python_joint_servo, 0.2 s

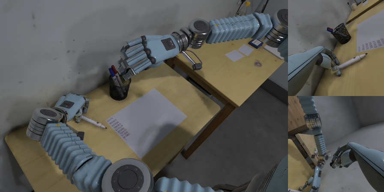R joints 103 52 -86 93 0 17 73, 586 147 289, 41 44 -80, -9 89 44, 4, tips 17 81 126, 25 102 127, 6 102 127, -11 96 122, -28 99 106. L joints 73 50 -70 33 -39 56 100, 710 253 16, 0 0 -100, -58 81 0, 29, tips 16 -67 127, 25 -112 127, 6 -113 127, -11 -113 122, -28 -116 106. Torso joints 289. Camera 320 438 665, 36 -54 -76, -68 -71 18
right.servo_j([1.792, 0.905, -1.501, 1.619, -0.001, 0.290, 1.277])
right.gripper.move(0.004)
right.move_thumb(0.017, 0.081, 0.126)
right.move_index(0.025, 0.102, 0.127)
right.move_middle(0.006, 0.102, 0.127)
right.move_ring(-0.011, 0.096, 0.122)
right.move_little(-0.028, 0.099, 0.106)
left.servo_j([1.274, 0.870, -1.218, 0.574, -0.683, 0.973, 1.742])
left.gripper.move(0.029)
left.move_thumb(0.016, -0.067, 0.127)
left.move_index(0.025, -0.112, 0.127)
left.move_middle(0.006, -0.113, 0.127)
left.move_ring(-0.011, -0.113, 0.122)
left.move_little(-0.028, -0.116, 0.106)
torso.move(0.289)

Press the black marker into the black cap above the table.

right.gripper.move(0.000)
right.move_thumb(0.020, 0.096, 0.119)
right.move_index(0.024, 0.089, 0.123)
right.move_middle(0.006, 0.094, 0.124)
right.move_ring(-0.011, 0.096, 0.123)
left.servo_j([1.274, 0.869, -1.219, 0.572, -0.685, 0.973, 1.741])
left.gripper.move(0.020)
left.move_thumb(0.016, -0.072, 0.127)
left.move_index(0.025, -0.107, 0.127)
left.move_middle(0.006, -0.108, 0.127)
left.move_ring(-0.011, -0.108, 0.122)
left.move_little(-0.028, -0.111, 0.106)
